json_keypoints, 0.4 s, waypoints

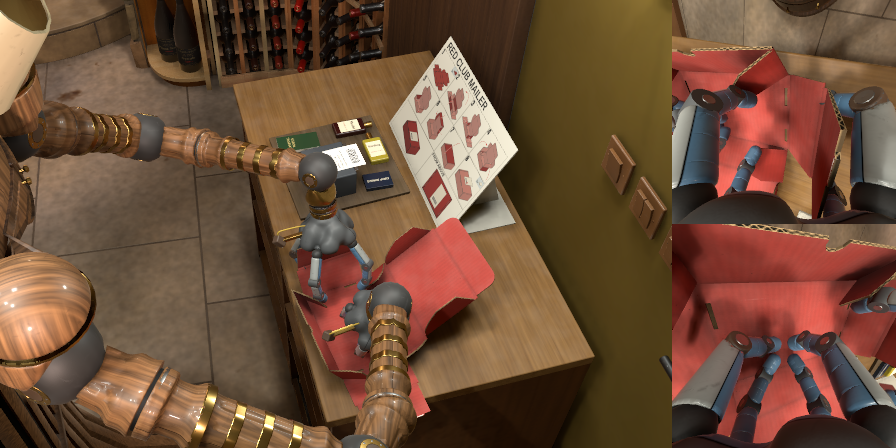R 646 -39 826, 5 40 -91, 70 64 32, 21, tips 0 -19 178, 21 0 179, 0 21 179, -21 0 179. L 623 106 840, 0 -30 -96, -70 68 -21, 112, tips 0 65 179, 63 0 179, 0 -67 179, -63 0 179. Base. Camera 224 -901 2329, 24 59 -77, 93 -38 0
{"right": {"points": [639.7, -87.4, 936.0, 631.6, -52.1, 819.8, 659.7, -26.1, 832.8], "thumb": [0.0, -19.1, 177.8], "index": [20.8, -0.1, 178.9], "middle": [0.0, 21.0, 178.9], "ring": [-21.0, 0.4, 178.7]}, "left": {"points": [623.1, 141.6, 954.4, 576.4, 150.8, 825.9, 669.5, 61.2, 853.6], "thumb": [0.0, 64.8, 178.6], "index": [62.6, -0.5, 178.6], "middle": [0.0, -67.0, 178.7], "ring": [-63.1, 0.2, 178.6]}, "base": [0.0, 0.0, 0.000]}

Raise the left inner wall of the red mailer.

{"right": {"points": [638.2, -85.9, 927.9, 624.6, -56.2, 809.0, 664.0, -19.2, 827.4], "thumb": [0.0, -35.9, 183.9], "index": [21.0, -0.1, 178.7], "middle": [0.0, 21.1, 178.8], "ring": [-21.0, 0.6, 178.9]}, "left": {"points": [623.2, 141.5, 953.9, 584.6, 142.7, 827.8, 661.8, 69.0, 850.8], "thumb": [0.0, 54.6, 177.5], "index": [50.5, -0.4, 176.9], "middle": [0.0, -53.7, 177.2], "ring": [-52.1, 0.2, 177.6]}, "base": [0.0, -0.2, 0.000]}
